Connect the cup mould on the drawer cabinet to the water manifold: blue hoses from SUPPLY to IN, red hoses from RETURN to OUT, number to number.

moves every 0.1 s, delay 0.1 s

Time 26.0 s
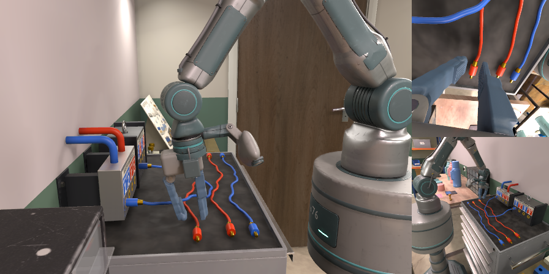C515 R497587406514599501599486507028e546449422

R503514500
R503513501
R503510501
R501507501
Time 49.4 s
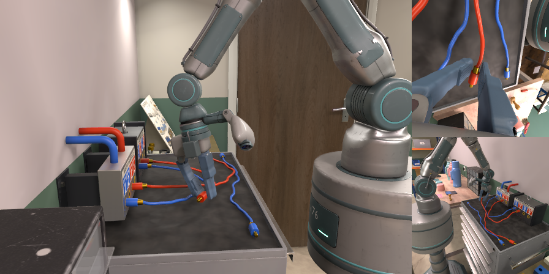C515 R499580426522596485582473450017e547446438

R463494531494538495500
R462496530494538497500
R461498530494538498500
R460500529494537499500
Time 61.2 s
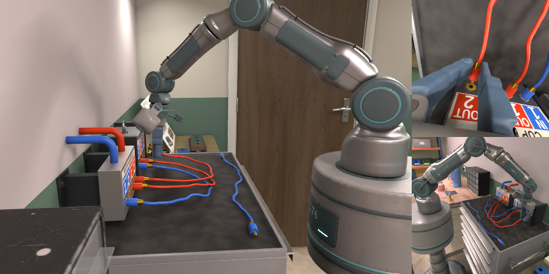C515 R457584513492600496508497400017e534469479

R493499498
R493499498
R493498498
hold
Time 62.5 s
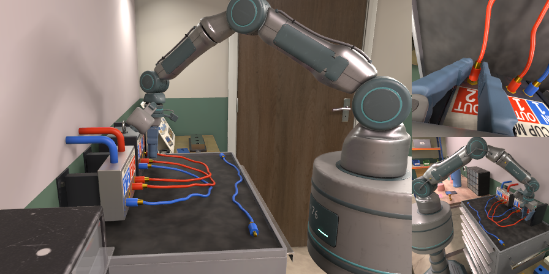C515 R454584513493600496507497400017e532471478

R502500499500500500510
R502500499500500500506
hold
hold
R504499499500500501500
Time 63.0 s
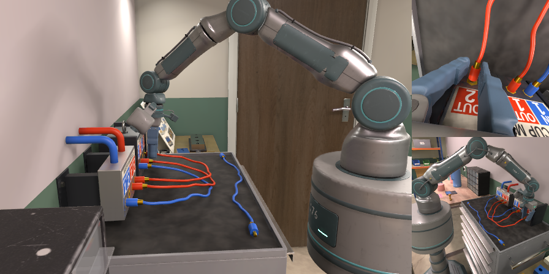C515 R454585513493600496508497400023e532471478

R510499499
R514500499500500502500
R514502500
R511504502
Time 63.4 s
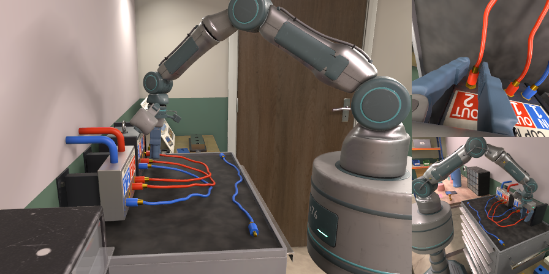C515 R458585513491599496508497400023e535468479

R506503503500500501500
hold
hold
R501498500
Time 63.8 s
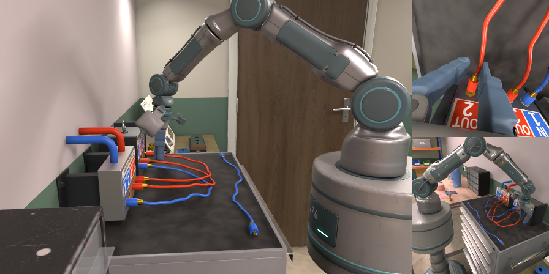C515 R460587514490599496508497400023e535468479

hold
hold
hold
R501498499500500500485
hold
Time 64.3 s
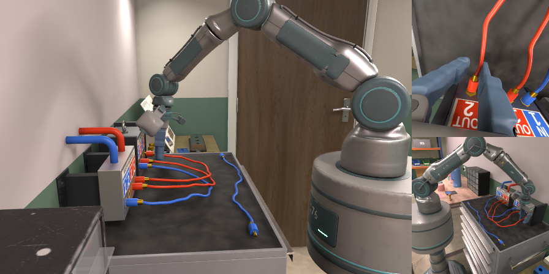C515 R460587514490599496508497400023e535468479

hold
hold
hold
hold
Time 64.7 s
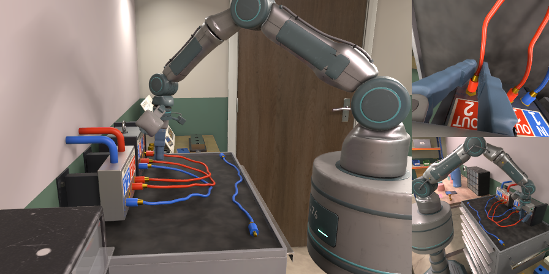C515 R460587514490599496508496400010e535468479

R501498499500500500497
R501496499500501500497
R500494499500501500497
R495494498500500500497
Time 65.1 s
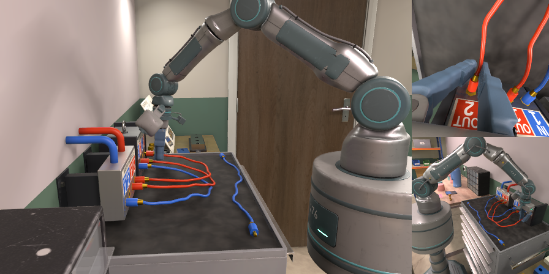C515 R460586514491599495507496400010e535468479

R490495498501500500497
R486496498501500501497
R484496498
hold
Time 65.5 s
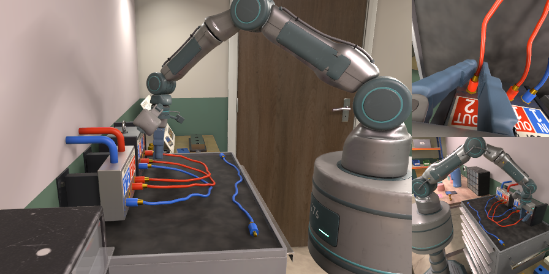C515 R458586514492600496506496400010e534470479

hold
hold
hold
R493497499
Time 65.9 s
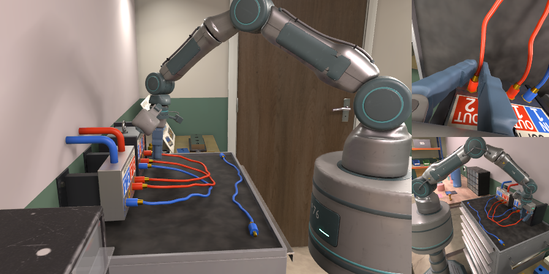C515 R458586514492600496506496400010e533470479

R497497499
R500497499
R502497499
hold
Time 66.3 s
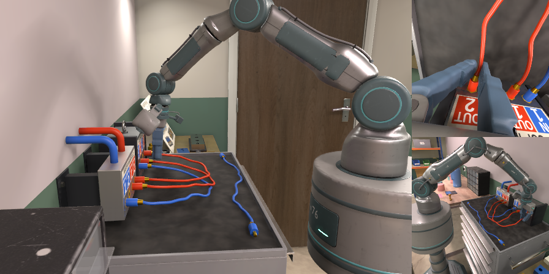C515 R458586514491600496506497400010e534469479

hold
R502497499500500501514
hold
hold
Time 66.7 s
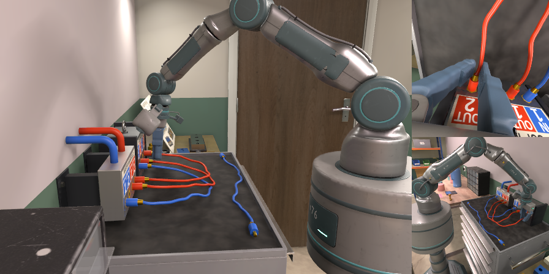C515 R458585514490599496506497400024e535468479

hold
hold
R503495499
R505490499
R511482501501504501500
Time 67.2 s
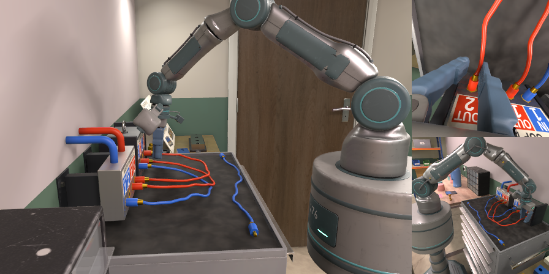C515 R459585514490599496506497400024e536467479

R519477504501510503500
R530476509501519504500
R539480512500527505500
R544486515499533505500
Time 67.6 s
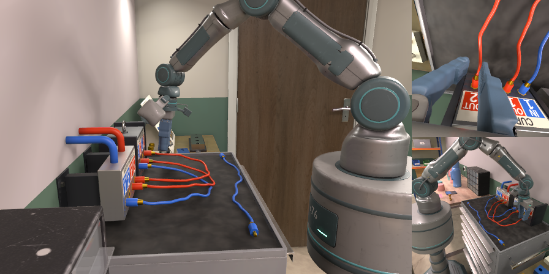C515 R470576517484599500482497402024e546455477

R546492516498535504500
R546498517496536502500
R546502517494536500500
R546504518493536499500
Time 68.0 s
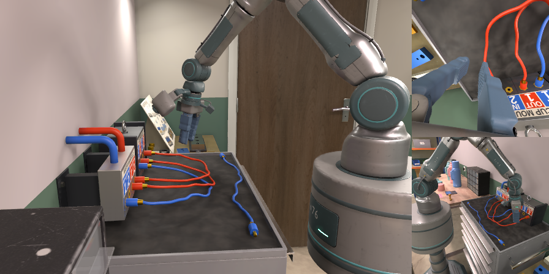C515 R486574523481598504441492419024e557448479

R547506517493535498500
R546509517493534497500
R544511516493532497500
R538513514493526496500
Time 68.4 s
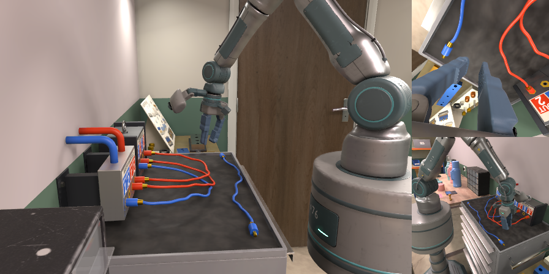C515 R507579531485599501408487464024e564446484

R532513511495519496500
R521512506497510496500
R511508502498503497500
R504504500
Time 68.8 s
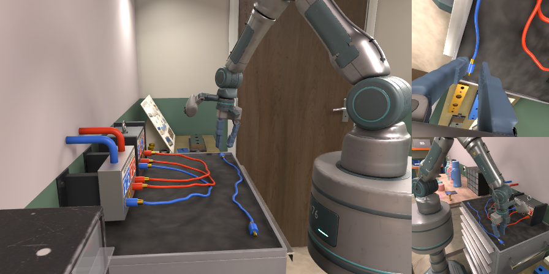C515 R516583534489599498402489482024e565448489

hold
hold
hold
R501503500
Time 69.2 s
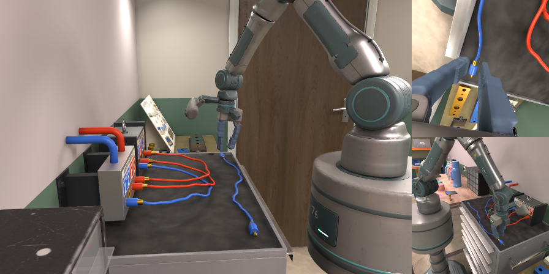C515 R516584534490599497402490481024e565449489

R500508502501500501500
R499512502
R499514501
R499514499
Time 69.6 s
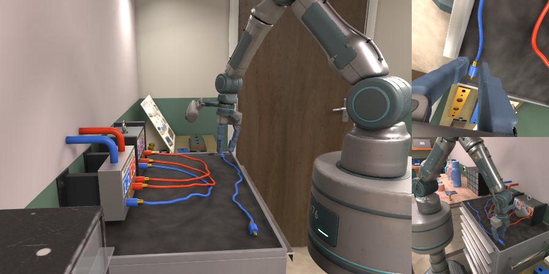C515 R515590535490599498402489481024e563451491

R500513499
R501510499
R502507499
R502503499
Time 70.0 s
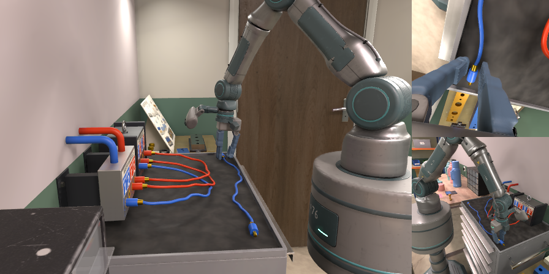C515 R515594535490599498402489481024e561454493

R502501499
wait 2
R501499499
hold
R501499499500500500489
hold
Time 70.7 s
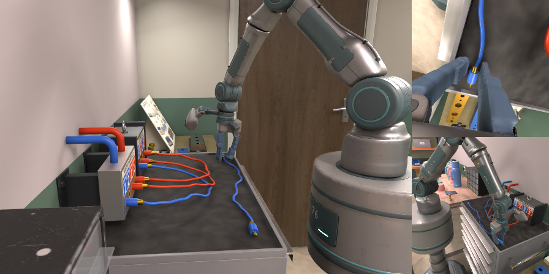C515 R515595535490599498402489481022e560455494

hold
hold
R501498499501500500493
R501498499501500500493
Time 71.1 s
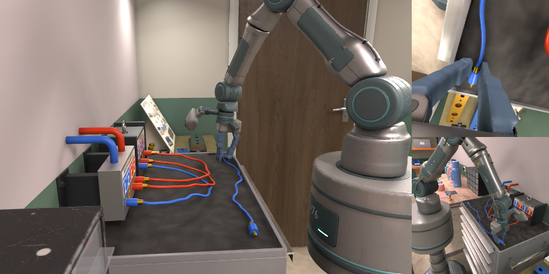C515 R515595535490599498402490481017e560454494

hold
R501495499
R499490498500499500500
R494481494500495500500
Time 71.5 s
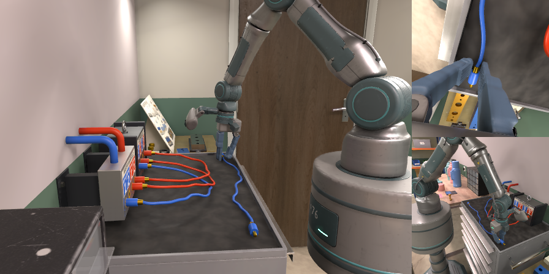C515 R515593535490599498402490481017e561454493

R487475489500490500500
R477474482499481501500
R469477476499473501500
R463481473499467501500
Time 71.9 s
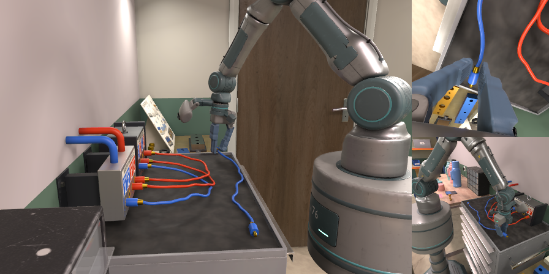C515 R504583527490599495413489452017e560450487

R461485471499464501500
R461490470498464501500
R461492471498464501500
R461495471498464500500
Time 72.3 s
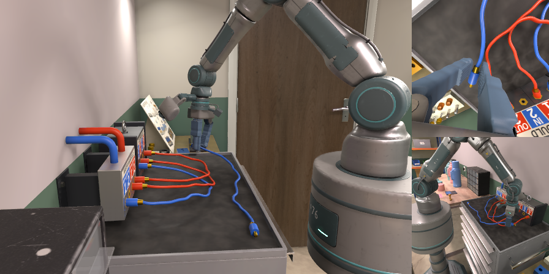C515 R487579516494599489448488415017e552453481

R461497471499464500500
R461500472499465500500
R462502474499467501500
R466505478499474501500
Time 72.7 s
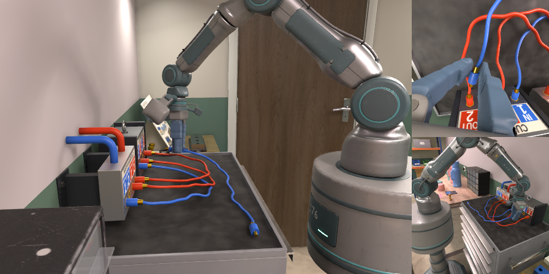C515 R473580506500599487489487401017e541460477

R471507482499481501500
R481507489499490500500
R490505494
R497502498
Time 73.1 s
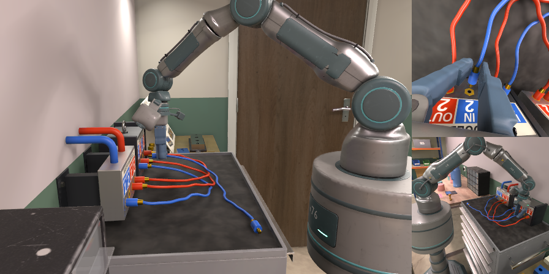C515 R463583502503599486507486401017e534467476

R500499499500500501500
hold
hold
R499499499501499500500
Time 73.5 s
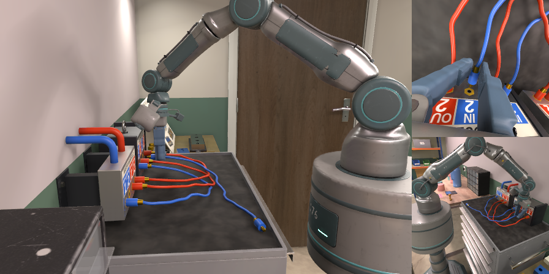C515 R463583502502599486507486401017e534467476

R497499499
R495498498
R494498498500499500500
R492498498
